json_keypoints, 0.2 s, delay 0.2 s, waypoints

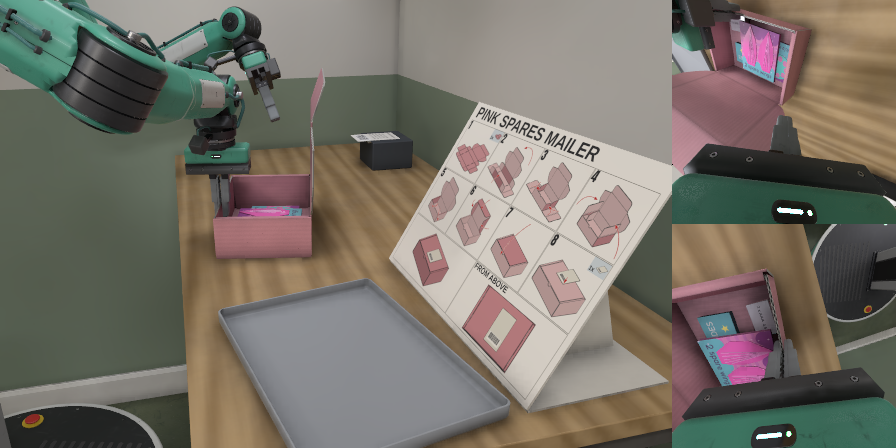R 441 98 59, 0 0 -100, -100 -8 0, 3. L 511 328 190, 37 -41 -84, -7 89 -46, 0. Base. Camera 697 -945 436, -4 93 -36, 100 4 0
{"right": {"points": [441.2, 97.8, 179.4, 452.2, 98.5, 59.3, 429.7, 96.6, 59.4]}, "left": {"points": [466.5, 376.7, 290.0, 509.8, 337.0, 184.9, 511.2, 319.2, 194.1]}, "base": [0.0, 0.0, 0.000]}

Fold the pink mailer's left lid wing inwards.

{"right": {"points": [442.0, 98.4, 179.3, 451.9, 99.4, 59.3, 431.4, 97.6, 59.3]}, "left": {"points": [512.8, 418.3, 267.0, 532.3, 366.8, 159.9, 533.6, 349.7, 170.2]}, "base": [0.0, 0.0, 0.001]}
